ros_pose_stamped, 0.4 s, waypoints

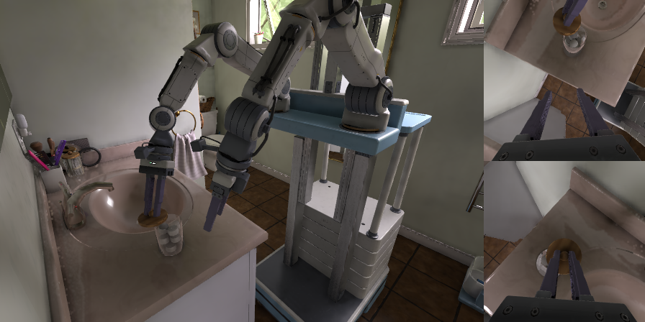R 873 -66 1012, 35 23 -91, 56 -83 0, 16. L 792 108 1051, 16 -27 -95, -85 -53 0, 50. Camera 1033 484 1382, -60 -69 -40, -76 65 0
right_pose: {position: {x: 0.8727, y: -0.0658, z: 1.0120}, orientation: {x: -0.934, y: -0.287, z: -0.205, w: 0.061}}
right_gripper: {position: 0.0164}
left_pose: {position: {x: 0.7922, y: 0.1079, z: 1.0507}, orientation: {x: 0.864, y: -0.479, z: 0.138, w: 0.078}}
left_gripper: {position: 0.0502}

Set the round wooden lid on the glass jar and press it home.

right_pose: {position: {x: 0.8401, y: -0.0540, z: 1.0087}, orientation: {x: -0.927, y: -0.307, z: -0.203, w: 0.066}}
right_gripper: {position: 0.0000}
left_pose: {position: {x: 0.7922, y: 0.1079, z: 1.0506}, orientation: {x: 0.864, y: -0.479, z: 0.138, w: 0.078}}
